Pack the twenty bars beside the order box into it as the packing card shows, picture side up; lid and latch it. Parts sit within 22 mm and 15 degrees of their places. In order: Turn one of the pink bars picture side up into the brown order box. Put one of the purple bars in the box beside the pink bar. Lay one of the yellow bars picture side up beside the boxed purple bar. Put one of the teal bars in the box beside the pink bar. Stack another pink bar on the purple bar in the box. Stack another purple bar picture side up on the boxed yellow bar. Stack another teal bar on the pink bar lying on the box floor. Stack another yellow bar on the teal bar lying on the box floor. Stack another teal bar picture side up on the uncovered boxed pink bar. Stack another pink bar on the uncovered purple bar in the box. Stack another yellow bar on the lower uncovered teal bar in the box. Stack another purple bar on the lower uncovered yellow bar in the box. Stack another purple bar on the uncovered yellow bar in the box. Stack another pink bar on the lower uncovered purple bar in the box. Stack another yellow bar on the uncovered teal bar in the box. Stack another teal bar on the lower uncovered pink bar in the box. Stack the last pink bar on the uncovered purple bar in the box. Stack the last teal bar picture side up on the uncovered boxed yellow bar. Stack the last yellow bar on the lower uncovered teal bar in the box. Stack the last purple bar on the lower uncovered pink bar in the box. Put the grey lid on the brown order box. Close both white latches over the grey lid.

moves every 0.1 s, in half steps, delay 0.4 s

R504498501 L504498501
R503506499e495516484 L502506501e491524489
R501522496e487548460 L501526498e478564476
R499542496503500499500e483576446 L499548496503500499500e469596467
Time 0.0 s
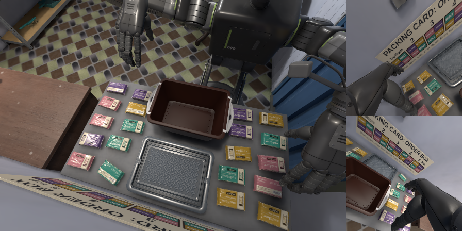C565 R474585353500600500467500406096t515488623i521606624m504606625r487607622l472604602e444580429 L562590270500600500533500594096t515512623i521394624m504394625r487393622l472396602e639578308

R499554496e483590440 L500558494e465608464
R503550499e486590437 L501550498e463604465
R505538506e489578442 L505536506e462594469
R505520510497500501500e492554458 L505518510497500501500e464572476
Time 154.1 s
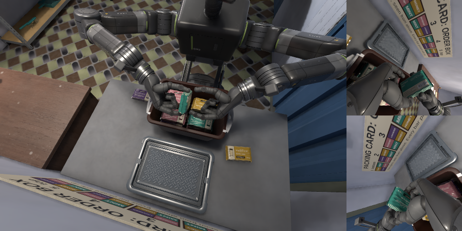C565 R505602315597496477486569429035t515512624i515579625m506544563r490541557l478542552e413596405 L516606316404502528519431570042t515492624i515414626m506456564r490457556l478459552e641593346

R509494505464462526500 L543502465469522446500r500500502
R511494506458454533500e513536460 L542502467469522446500m500500501r500500502l500500502
R515492507453448535500e521526454 L544508468469522446500
R516492509450446539500 L546518466469520446500r500501501
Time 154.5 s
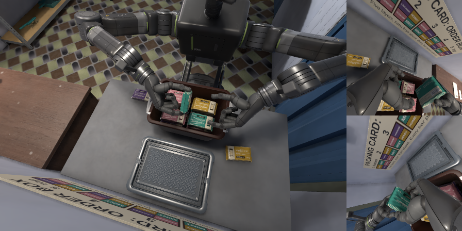C565 R505602315599499483488564424035t515512624i515579625m506545562r490543556l478542551e413599403 L529608309413533536509439579046t515495624i515412626m506456572r490459563l478460556e642593347

R518492510450446539500 L549536463469520446500l501500501
R520492510450446539500 L550556461470520449500e480486496
R520490510448444538500 L553572460471520451500
R521492513448444538500e544482453 L552584462474518456500
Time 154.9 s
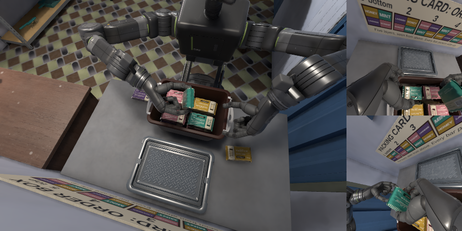C565 R507602316598516507500544410035t515512624i515579625m506545562r490543556l478542551e415606396 L537610302434566537503453588046t515495624i515412626m506457574r490459565l478461558e635586346

R520490515450446539500 L548590467477516461500
R522490516450446539500 L545596472479514466500
R520494515450446539500 L534590479485510474500
R520494517451446537500 L519574487490504484500e497520489
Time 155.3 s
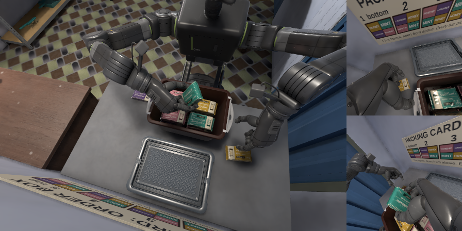C565 R510602319579552533533511406035t515512625i515579625m506545562r490543556l478542551e422607385 L550622293473593526502474596046t515495624i515412626m506457574r490460566l479461559e632584345

R521496519451444535500e544468474 L506548495496502492500e494508492
R521498521454440534500e543470476 L499522502e495502494
R521504521457436528500e543480476 Le499502497
R519510521461430523500e541492475
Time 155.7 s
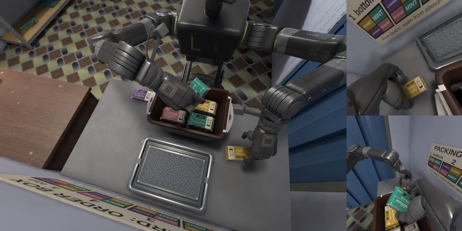C565 R513602322547582534565494425035t515512625i515579625m506545562r490543556l478542551e432601377 L560642286498599514507486599046t515495624i515412626m506457574r490460566l479461560e633588343

R517516518467426519500
R517516520472424514500
R517522520480420510500 L499496502
R515524519487418508500
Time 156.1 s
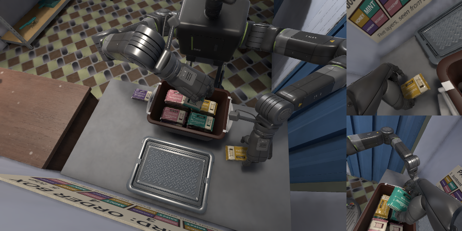C565 R516603325515597517591493460035t515512625i515579625m506545562r490543556l478542551e440595373 L561648285501599512508488599046t515495624i515412626m506457574r490460566l479461560e632589342

R514526517492418506500e553500477
R514528517494418505500e554482483
R514526517497420503500e555482486
R514528517499418504500e558482489
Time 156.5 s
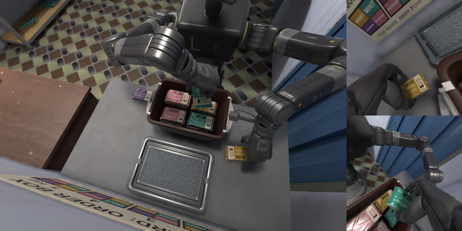C565 R519607327499600500599501514035t515512625i515579625m506545562r490543556l478542551e449597367 L561648285501599513508487599046t515495624i515412626m506457574r490460566l479461560e632589342

R512526514499424504500e555482492
R510520514497432503500e550478495
R507516513497446503500e538478499
R503512509497464501500e526470504
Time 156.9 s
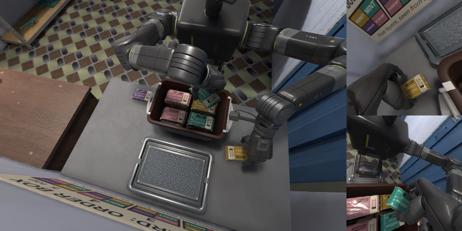C565 R522613330497600495576506565035t515512625i515579625m506545562r490543556l478542551e460595363 L561648285501599512508487599046t515495624i515412626m506457574r490460566l479461560e632589342

R502506507499478502500e517476507
hold
hold
hold
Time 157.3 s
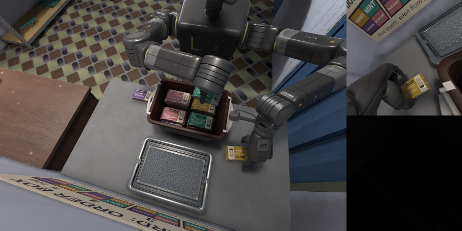C565 R525618332497600492537508593035t515512625i515579625m506545562r490543556l478542551e469591362 L561648285501599513508487599046t515495624i515412626m506457574r490460566l479461560e632589342

hold
hold
hold
R499496504
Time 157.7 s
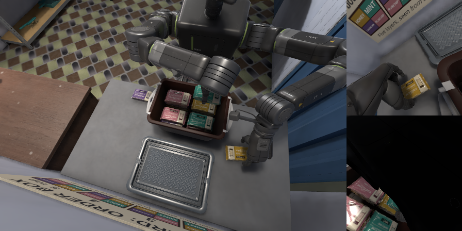C565 R525619333497600492527509596035t515512625i515579625m506545562r490543556l478542551e471588363 L561648285501599513508487599046t515495624i515412626m506457574r490460566l479461560e632589342

R498496506
hold
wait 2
R497516503497500495500 L499512504
R497538503498500493500 L498526506498502499500
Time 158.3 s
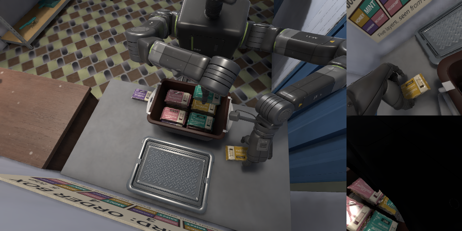C565 R525619333497600492528508596035t515512625i515579625m506545562r490543556l478542551e471588363 L561648285501599513508487599046t515495624i515412626m506457574r490460566l479461560e632589342

R495556503498500493500e473532493 L496538505
R497560503e479532493 L497540503
R499552504e487524494 L499536502
R501538504 L501528503
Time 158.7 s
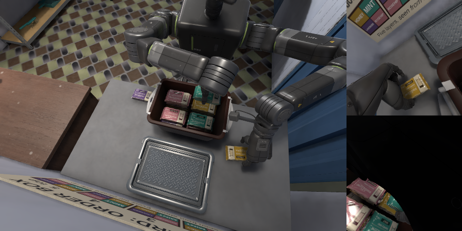C565 R525621333499600491528509596035t515512625i515579625m506545562r490543556l478542551e470588363 L561650285501599512508488599046t515495624i515412626m506457574r490460566l479461560e632590342

R499520504 L499516504
hold
hold
hold
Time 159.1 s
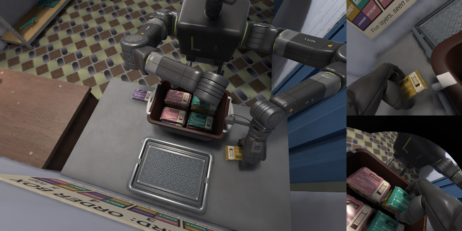C565 R525633333501600491528509596035t515512625i515579625m506545562r490543556l478542551e465594362 L561658285502599512509488599046t515495624i515412626m506457574r490460566l479461560e632593341

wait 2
R499496502t502521497i501479496 L499498502t500497500i500502500
Rt500507499i500493499 L499500502t500491500i500508500
R499494502t500499500i501500500 Lt500488500i500511500
R499490504t500499500i501501500 Lt500495500i500511500
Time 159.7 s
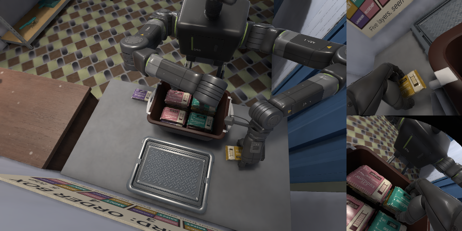C565 R525635333501600491528509596035t515512625i515579625m506545562r490543556l478542551e464595362 L561660286501599512509488599046t515495624i515412626m506457574r490460566l479461560e632594340

R497472503500502500500t500499500i501502500 L501502503t500498500i500503500
R490454505500506500500t500498500i500502500 L501498504t501488499i501512499m500500497r500500498l500500498
R470446514501524498500 L501476504502500501500t502476497i502521497r500500497
R448452523503544499500t500499500m500499504r500499504l500499503e429476532 L499444502t502475496i502524496m500500497r500500497l501500497e498476508
